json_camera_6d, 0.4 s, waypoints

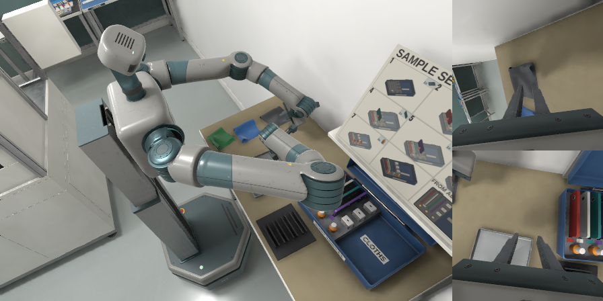R 275 63 1158, 45 46 77, 40 66 -63, 51. L 295 -169 1394, -14 5 99, 44 90 2, 23. Base. Camera 1078, -18 -62 -77
{"right": {"position": [0.275, 0.063, 1.158], "rotation": [0.796, -0.594, -0.115, 0.404, 0.664, -0.630], "gripper": 0.051}, "left": {"position": [0.295, -0.169, 1.394], "rotation": [0.887, -0.436, 0.152, 0.439, 0.898, 0.018], "gripper": 0.023}, "base": [0.000, 0.000, 0.000]}

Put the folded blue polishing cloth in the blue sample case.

{"right": {"position": [0.274, 0.063, 1.158], "rotation": [0.796, -0.594, -0.114, 0.403, 0.662, -0.632], "gripper": 0.051}, "left": {"position": [0.240, -0.219, 1.377], "rotation": [0.903, -0.370, 0.219, 0.430, 0.785, -0.445], "gripper": 0.023}, "base": [0.000, 0.000, 0.000]}
